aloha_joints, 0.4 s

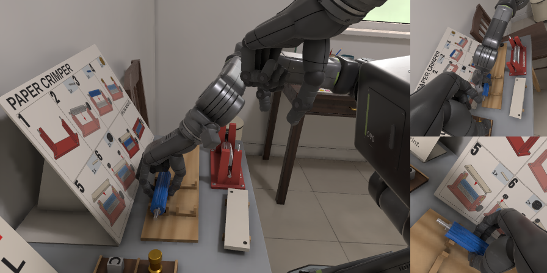R joints 108 1 -94 78 -121 79 -100, 594 101 33, 0 1 -100, 100 3 0, 22, tips 15 30 123, 23 67 125, 6 67 125, -10 40 62, -21 39 56. L joints 132 65 -74 103 119 -90 -3, 425 253 289, 0 0 -100, -60 80 0, 18, tips 15 -23 124, 15 -70 126, 6 -43 74, -10 -40 66, -22 -39 60. Torso joints 148. Base. Camera 522 617 423, -2 -89 -45, -100 -1 7
[2.310, 1.131, -1.295, 1.805, 2.079, -1.574, -0.054, 0.19, 0.015, -0.023, 0.124, 0.015, -0.070, 0.126, 0.006, -0.043, 0.074, -0.010, -0.040, 0.066, -0.022, -0.039, 0.060, 1.878, 0.020, -1.640, 1.366, -2.108, 1.373, -1.745, 0.23, 0.015, 0.030, 0.123, 0.023, 0.067, 0.125, 0.006, 0.067, 0.125, -0.010, 0.040, 0.062, -0.021, 0.039, 0.056, 0.148, 0.000, 0.000, 0.000]

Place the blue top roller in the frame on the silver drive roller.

[2.310, 1.131, -1.295, 1.806, 2.079, -1.573, -0.053, 0.19, 0.015, -0.023, 0.125, 0.015, -0.070, 0.126, 0.006, -0.044, 0.075, -0.010, -0.040, 0.065, -0.021, -0.039, 0.060, 2.000, 0.071, -1.556, 1.433, -1.998, 1.475, -1.786, 0.08, 0.016, 0.049, 0.117, 0.022, 0.057, 0.122, 0.005, 0.055, 0.121, -0.010, 0.040, 0.058, -0.021, 0.039, 0.053, 0.148, 0.000, 0.000, 0.000]
